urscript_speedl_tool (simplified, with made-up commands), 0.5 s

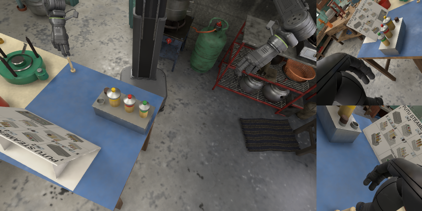R -349 650 672, 0 100 0, 17 0 -99, 29, tips 13 18 104, 20 61 105, 5 60 105, -8 34 55, -18 34 49. L 387 457 464, 1 100 0, 89 0 45, 32, tips 13 -17 105, 20 -62 105, 5 -62 105, -8 -34 56, -18 -33 50. Base. Camera 805, 12 84 52, 99 -14 0

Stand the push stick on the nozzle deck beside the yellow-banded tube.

right: speedl(in_tool([-0.008, -0.010, 0.010, -0.01, -0.01, -0.03]), a=5)
right: rq_move(160)
right: set_thumb([0.000, 0.000, 0.000])
right: set_index([0.000, 0.000, 0.000])
right: set_middle([0.000, 0.000, 0.000])
right: set_ring([0.000, 0.000, 0.000])
right: set_little([0.000, -0.002, 0.002])
left: speedl(in_tool([0.000, -0.001, 0.000, 0.00, 0.00, 0.00]), a=5)
left: rq_move(153)
left: set_thumb([0.000, 0.000, 0.000])
left: set_index([0.000, 0.000, 0.000])
left: set_middle([0.000, 0.000, 0.000])
left: set_ring([0.000, 0.000, 0.000])
left: set_little([0.000, 0.000, 0.000])
set_base([0.000, 0.000, 0.000])
